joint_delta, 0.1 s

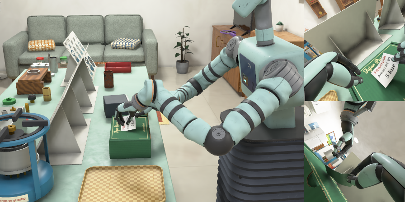R joints 41 35 -49 108 -29 -39 81, 571 -16 899, 78 32 -54, 41 39 83, 0, tips 13 34 104, 14 43 105, 5 38 53. L joints 58 38 -33 99 68 -82 71, 601 78 913, 4 -32 -95, -98 19 -10, 4, tips 13 -31 105, 18 -48 105, 3 -48 105. Torso joints 198. Base. Camera 591 1326 1468, -7 -93 -35, -100 7 0

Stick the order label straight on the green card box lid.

R479498504493464518513500t504511496i501493497m500500500 L500498499499498501500499t500500500i499500500m500501500 B500500500
